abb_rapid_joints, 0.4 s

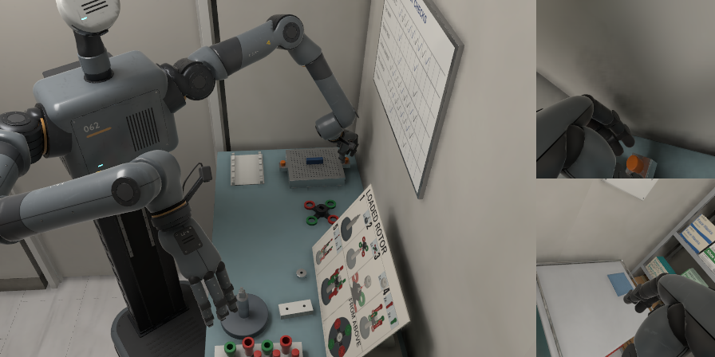R joints 87 51 -56 85 -113 85 -130, 628 -54 470, 0 0 -100, 100 0 0, 96, tips 17 -13 122, 29 106 123, 6 107 125, -18 107 121. L joints 18 105 -87 83 -120 35 -51, 171 728 69, -1 5 -100, 28 -96 -5, 31, tips 17 -22 124, 26 -70 125, 6 -69 125, -13 -40 66. Torso joints 846. Base. Camera 1101 -245 1175, -61 42 -67, 58 81 -2
T_ROB_R: MoveAbsJ [86.5,51.3,-55.5,85.0,-113.5,85.2,-130.3], vmax, fine, tool0;
T_ROB_R: g_MoveTo 96.0;
T_ROB_R: Set_thumb [16.8,-12.7,121.9];
T_ROB_R: Set_index [29.1,105.9,123.5];
T_ROB_R: Set_middle [5.6,107.0,124.6];
T_ROB_R: Set_ring [-18.0,106.8,121.1];
T_ROB_L: MoveAbsJ [18.3,105.4,-86.9,82.9,-119.6,35.3,-51.4], vmax, fine, tool0;
T_ROB_L: g_MoveTo 31.1;
T_ROB_L: Set_thumb [16.7,-21.9,124.0];
T_ROB_L: Set_index [25.6,-69.6,125.1];
T_ROB_L: Set_middle [5.6,-69.4,124.6];
T_ROB_L: Set_ring [-13.1,-40.3,66.3];
Set_torso [846.3];
Set_base [0.0,0.0,0.0];

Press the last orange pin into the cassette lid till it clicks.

T_ROB_R: MoveAbsJ [86.5,51.3,-55.5,85.0,-113.5,85.1,-130.4], vmax, fine, tool0;
T_ROB_L: MoveAbsJ [19.4,117.4,-84.2,99.9,-121.7,41.0,-47.6], vmax, fine, tool0;
T_ROB_L: g_MoveTo 28.7;
T_ROB_L: Set_thumb [17.0,-24.3,123.7];
T_ROB_L: Set_index [25.8,-69.7,125.1];
T_ROB_L: Set_middle [5.6,-70.1,124.6];
T_ROB_L: Set_ring [-13.3,-40.5,66.2];
